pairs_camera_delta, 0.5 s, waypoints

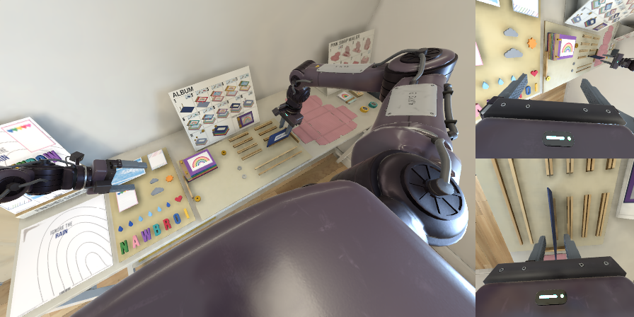R 233 -147 790, -1 52 86, -50 -74 44, 36. L -353 64 552, 61 8 79, 61 -68 -41, 110. Base. Head -31 58. Camera 700, 0 -53 -85

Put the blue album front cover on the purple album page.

R: position x=+1 y=+6 z=+9 rotation rx=+0.2 ry=-0.1 rz=+0.1 grip=-36 | L: position x=+0 y=+0 z=+0 grip=+1 | base forward=+0 left=+0 turn_left=+0.0
